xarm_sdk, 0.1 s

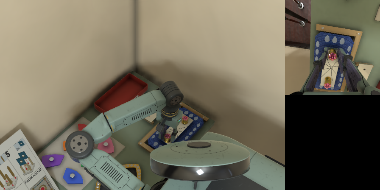R 434 -324 54, 0 0 -100, 100 8 0, 34. Base. Camera -103 618 1559, 37 -53 -76, -81 -58 1
arm.set_servo_cartesian([434.4, -324.0, 54.2, -179.8, 0.1, 94.7])
arm.set_gripper_position(241)
base.move(0.0, 0.0, 0.0)

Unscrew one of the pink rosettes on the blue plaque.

arm.set_servo_cartesian([434.4, -324.0, 53.2, -179.8, 0.1, 91.7])
arm.set_gripper_position(120)
base.move(-0.1, -0.1, 0.0)
